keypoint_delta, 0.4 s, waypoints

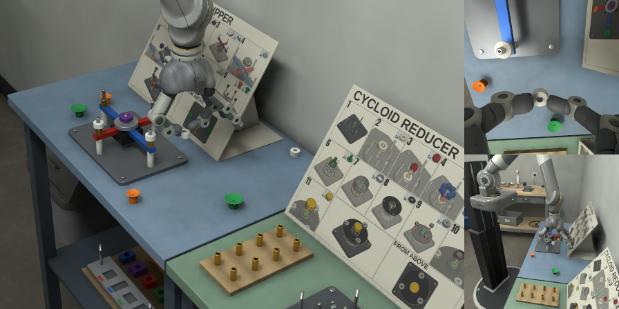R -56 843 1363, 1 100 0, 87 -1 49, 15, tips 0 -22 158, 30 110 168, 0 16 160, -30 113 166. Camera 962, 3 55 83, 100 -5 0

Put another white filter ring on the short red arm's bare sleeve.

R472447554514500501481501496t500508496i500496503m500487494r500495503
